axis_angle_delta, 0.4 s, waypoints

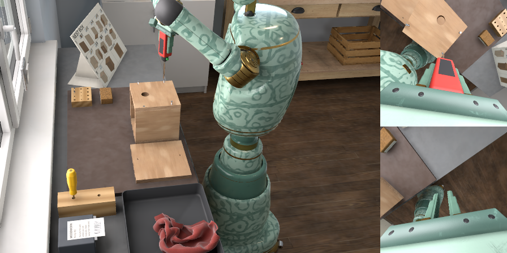R 424 -341 286, 2 2 -100, 0 -100 -2, 20. L 368 -7 365, 3 0 -100, 76 -65 2, 42. Base. Camera 33 1635 1215, 10 -80 -59, -98 -17 6

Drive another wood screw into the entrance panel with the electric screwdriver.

right position: 0.1 0.0 0.0
left position: 0.1 0.2 -1.2; rotation: 0.76 0.65 -0.03 1.2; gripper: 3.2
base: 0.0 0.0 0.0
